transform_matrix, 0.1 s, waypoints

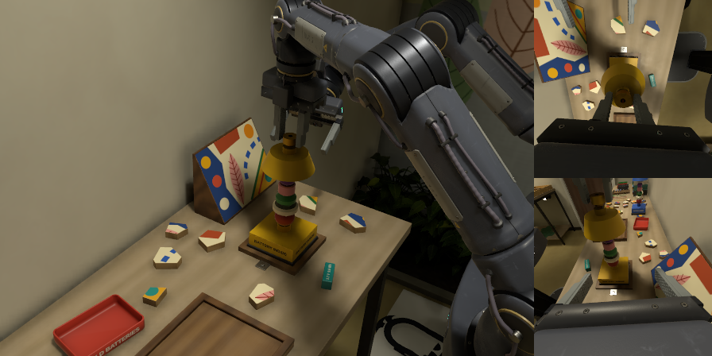R 584 -152 978, -4 88 -47, 100 4 0, 110. L 540 -15 1064, 0 0 -100, -99 10 0, 36. Base. Camera 132 832 1566, 40 -74 -54, -87 -49 4
right matrix: -0.018 0.999 -0.036 0.584 0.468 0.040 0.883 -0.152 0.884 -0.001 -0.468 0.978; gripper: 0.110
left matrix: -0.103 -0.995 0.004 0.540 -0.995 0.103 0.002 -0.015 -0.002 -0.004 -1.000 1.064; gripper: 0.036
base: 0.000 0.000 0.000

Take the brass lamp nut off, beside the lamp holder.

right matrix: -0.015 0.999 -0.035 0.584 0.467 0.038 0.883 -0.152 0.884 -0.003 -0.467 0.978
left matrix: -0.566 -0.825 0.003 0.540 -0.825 0.566 0.000 -0.015 -0.002 -0.002 -1.000 1.063
